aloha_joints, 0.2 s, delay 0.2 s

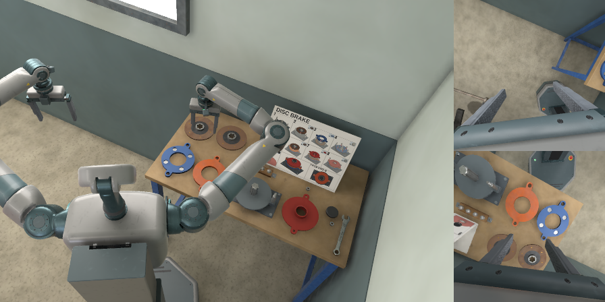R joints 106 52 -91 106 -77 98 -114, 569 -304 215, -1 1 -100, 20 98 1, 87. L joints 119 50 -103 97 -71 97 -133, 595 324 269, 0 0 -100, 0 -100 0, 128. Torso joints 666. Base. Camera -464 -218 1442, 59 -12 -80, -8 -99 8
[2.071, 0.865, -1.798, 1.695, -1.235, 1.687, -2.328, 1.00, 1.845, 0.911, -1.583, 1.848, -1.343, 1.717, -1.988, 0.68, 0.666, 0.000, 0.000, 0.000]

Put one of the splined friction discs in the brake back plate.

[2.071, 0.865, -1.798, 1.694, -1.234, 1.688, -2.328, 1.00, 1.739, 0.951, -1.615, 1.588, -1.468, 1.661, -2.218, 0.59, 0.666, 0.000, 0.000, 0.000]
